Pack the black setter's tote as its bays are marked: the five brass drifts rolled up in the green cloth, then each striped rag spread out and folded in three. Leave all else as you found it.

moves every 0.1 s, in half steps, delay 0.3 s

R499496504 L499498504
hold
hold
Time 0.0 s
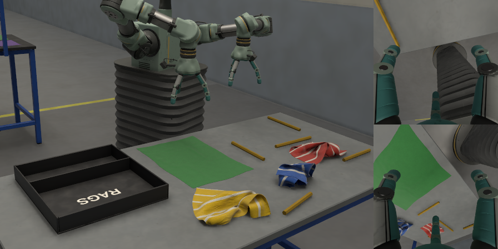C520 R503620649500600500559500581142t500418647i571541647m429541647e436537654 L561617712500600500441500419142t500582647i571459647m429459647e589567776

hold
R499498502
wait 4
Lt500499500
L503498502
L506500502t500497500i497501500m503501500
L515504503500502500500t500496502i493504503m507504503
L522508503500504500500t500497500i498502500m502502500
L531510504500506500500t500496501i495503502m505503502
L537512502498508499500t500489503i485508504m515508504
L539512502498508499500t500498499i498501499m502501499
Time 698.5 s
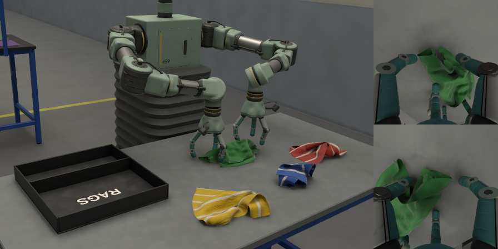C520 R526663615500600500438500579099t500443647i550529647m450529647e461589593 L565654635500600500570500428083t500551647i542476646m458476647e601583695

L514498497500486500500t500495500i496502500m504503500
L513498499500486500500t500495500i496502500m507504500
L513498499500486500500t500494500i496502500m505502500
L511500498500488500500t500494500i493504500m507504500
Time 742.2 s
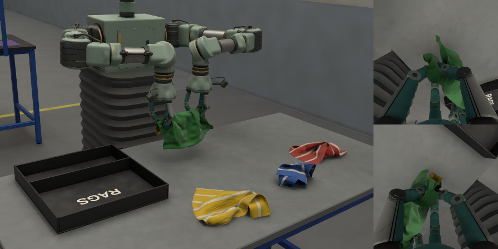C520 R481633606499600500441500581010t500478645i500502644m486505644e416569584 L513631630500600500559500420004t500511647i500496646m488491643e562569682

B497494499
B498495499
B499496500
hold
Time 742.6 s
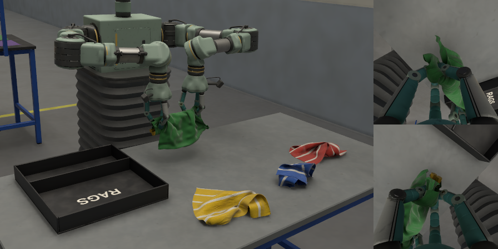C520 R477633605499600500441500581010t500478645i500502644m486505644e412569583 L510631629500600500559500419004t500511647i500496646m488491643e558569681

hold
B499499499
B499498499
B499496500
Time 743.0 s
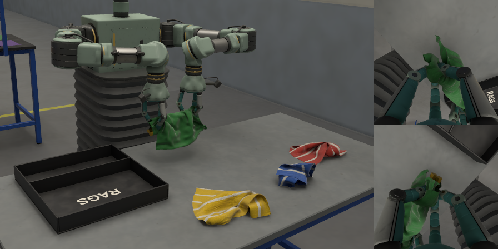C520 R476633605500600500441500581010t500478645i500502644m486505644e410569583 L508631629500600500559500419004t500511647i500496646m488491643e556569680

B498495500
B497494499
B497493498
B497492499
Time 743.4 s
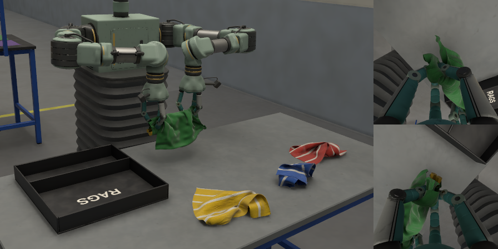C520 R475633604499600500441500581010t500478645i500502644m486505644e408569582 L507631629500600500559500419004t500511647i500496646m488491643e555569680

B496491499
B496491499
B496490499
B496490499
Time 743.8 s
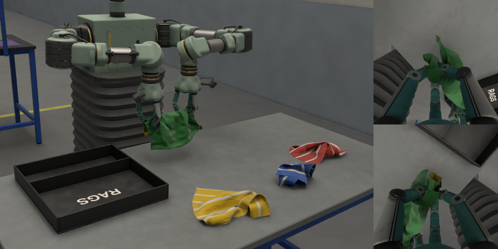C520 R471633604499600500441500581010t500478645i500502644m486505644e405569582 L503631628500600500559500419004t500511647i500496646m488491643e552569679

B496491498
B496491498
B496491499
B497492499
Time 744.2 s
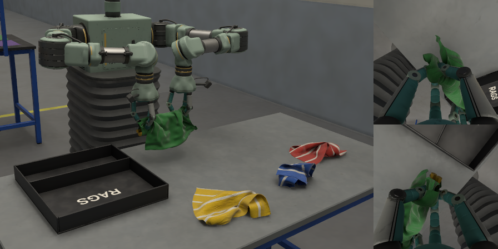C520 R466633603499600500442500581010t500478645i500502644m486505644e400569581 L499631627500600500558500419004t500511647i500496646m488491643e547569677

B498494499
B498495499
B498496500
B498497500
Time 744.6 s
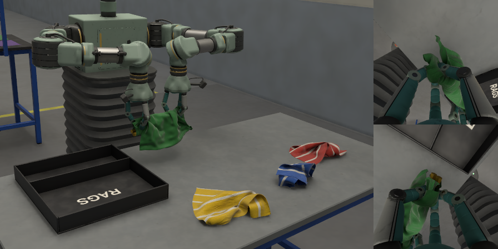C520 R462633602500600500442500582010t500478645i500502644m486505644e396569581 L494631626500600500558500419004t500511647i500496646m488491643e543569676

hold
B500499499
B500498499
B499497500
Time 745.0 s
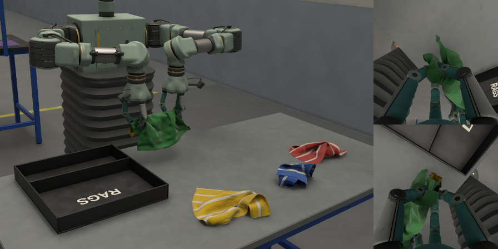C520 R460633601499600500442500582010t500478645i500502644m486505644e393569580 L493631625500600500558500418004t500511647i500496646m488491643e541569676

B498496500
Lt500473483 B498495499
B497493499
B497492499
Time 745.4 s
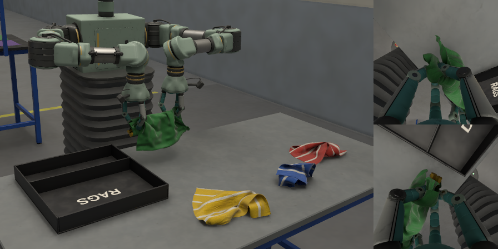C520 R459633601499600500442499582010t500478645i500502644m486505644e392569580 L492631625500600500558500418004t500511647i500496646m488492643e540569675

B496491499
B496491499
B496491499
B496491498
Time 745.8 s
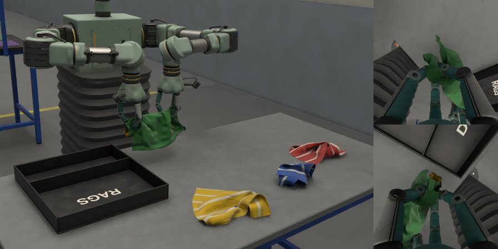C520 R456633601499600500442500582010t500478645i500502644m486505644e389569580 L488631624500600500558500418004t500511647i500496646m488492643e537569674

B496491498
B496491499
B497491499
B497492499
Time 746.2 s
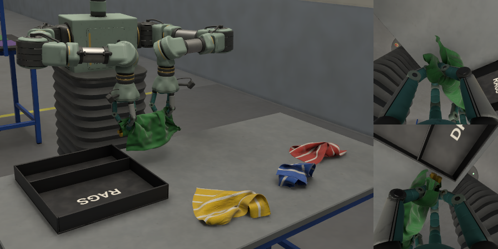C520 R451633600499600500443500582010t500478645i500502644m486505644e385569579 L484631623500600500557500418004t500511647i500496646m488492643e533569673

B497493499
B497494499
B498495499
hold
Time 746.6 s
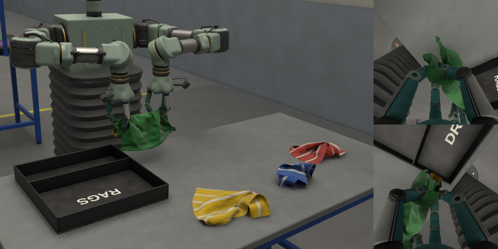C520 R446633599499600500443500582010t500478645i500502644m486505644e380569578 L479631622500600500557500418004t500511647i500496646m488492643e529569672

B500499500
hold
B499498500
B499497500
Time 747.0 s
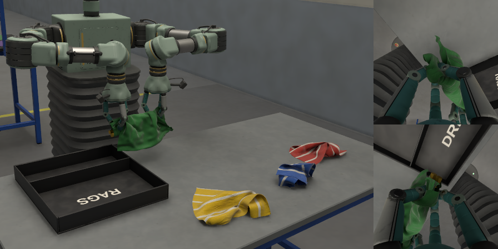C520 R444633598500600500443500582010t500478645i500502644m486505644e378569578 L477631622500600500557500418004t500511647i500496646m488492643e527569671

B498496500
B498495499
B497493499
B497492499
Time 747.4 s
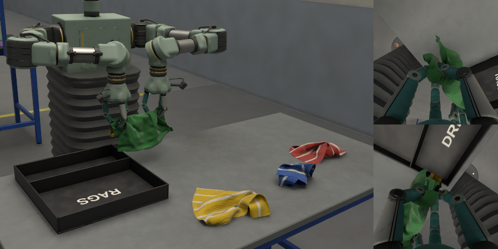C520 R444633598499600500443500582010t500478645i500502644m486505644e377569578 L476631622500600500557500418004t500511647i500496646m488492643e526569671

B496492499
B496492498
B496491498
B496490499
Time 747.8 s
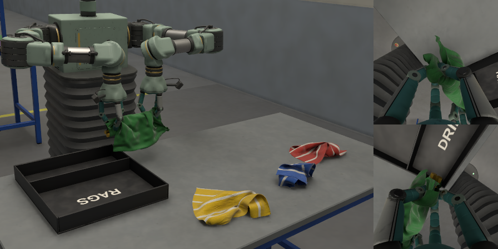C520 R440633597499600500443500583010t500478645i500502644m486505644e374569577 L473631621500600500556500417004t500511647i500496646m488492643e523569671

B496490499
B496491499
B497491499
B497491499
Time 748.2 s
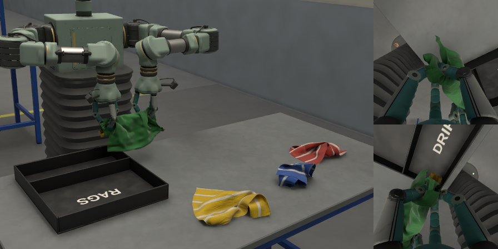C520 R435633597499600500444500583010t500478645i500502644m486505644e369569577 L469631620500600500556500417004t500511647i500496646m488492643e519569669

B497492499
B497494499
B497495499
B498495499
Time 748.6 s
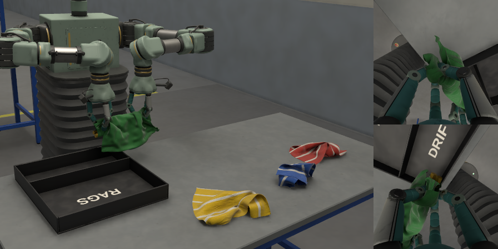C520 R431633596499600500444500583010t500478645i500502644m486505644e364569576 L464631619500600500556500417004t500511647i500496646m488492643e514569668

hold
B500498500
hold
B499499500
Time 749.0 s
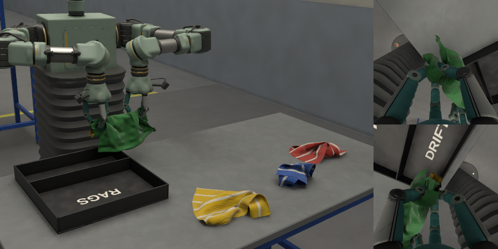C520 R428633595499600500444500583010t500478645i500502644m486505644e361569576 L461631618500600500556500417004t500511647i500496646m488492643e512569667

B499498499
B498496499
B498495499
B497494499
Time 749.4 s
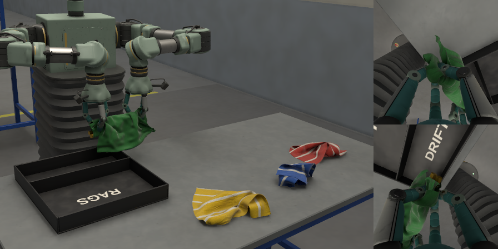C520 R428633595499600500444499583010t500478645i500502644m486505644e361569576 L461631618500600500556500417004t500511647i500496646m488492642e511569667

B497492499
B496491499
B496491499
B496491499
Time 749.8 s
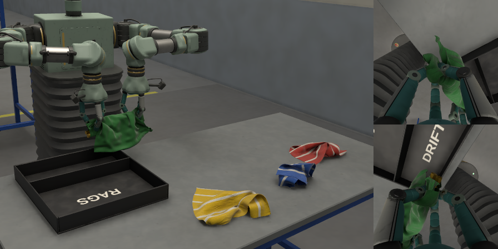C520 R425633595499600500445500583010t500478645i500502644m486505644e358569576 L458631618500600500555500417004t500511647i500496646m488492642e509569667

B496491499
B496491499
B496491498
B497491498
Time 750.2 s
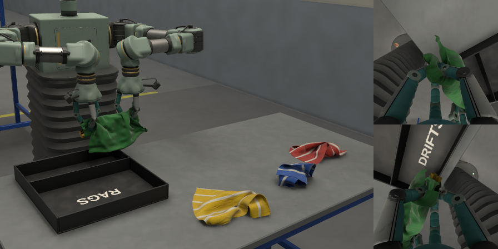C520 R420633594499600500445500583010t500478645i500502644m486505644e354569575 L453631617500600500555500417003t500511647i500496646m488492642e504569666

B497491499
B497492499
B497493499
B498495499
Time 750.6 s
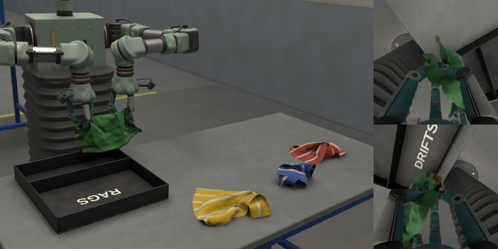C520 R416633593499600500445500584010t500478645i500502644m486505644e349569575 L449631616500600500555500416003t500511647i500496646m488492642e500569664

B498496500
hold
B499499500
hold
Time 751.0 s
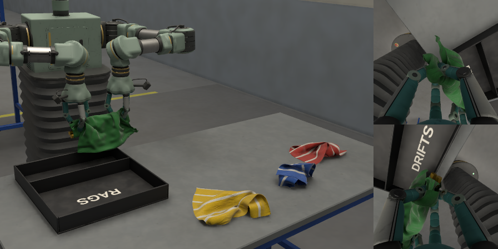C520 R412633593500600500446500584010t500478645i500502644m486505644e345569574 L445631615500600500554500416003t500511647i500496646m488493642e496569663

B500498500
B499497500
B498495499
B497494499
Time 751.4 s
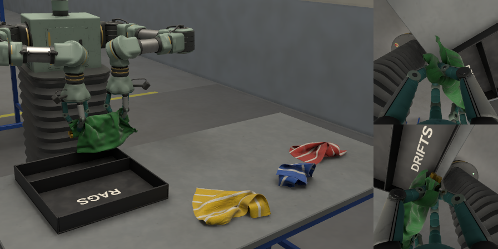C520 R412633593499600500446500584010t500478645i500502644m486505644e344569574 L445631615500600500554500416003t500511647i500496646m488493642e496569663

B497493499
B497492499
B497492499
B496491499
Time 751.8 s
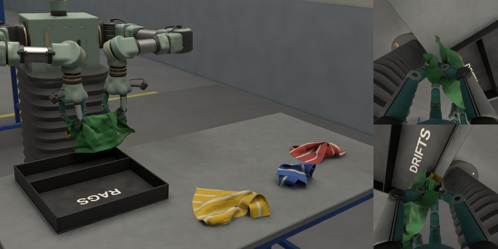C520 R409633592499600500446500584010t500478645i500502644m486505644e342569574 L443631615500600500554500416003t500511647i500496646m488493642e494569663

B496491498
B496490498
B496490499
B496491499
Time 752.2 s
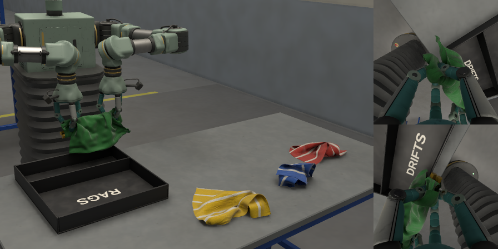C520 R405633591499600500446500584010t500478645i500502644m486505644e338569573 L439631614500600500554500416003t500511647i500496646m488493642e490569662

B497492499
B497492499
B497493499
B497494499
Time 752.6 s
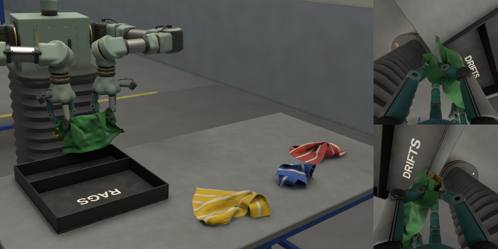C520 R399633591500600500446500584010t500478645i500502644m486505644e332569573 L433631613500600500554500416003t500511647i500496646m488493642e484569661

B498495499
B499496499
hold
hold
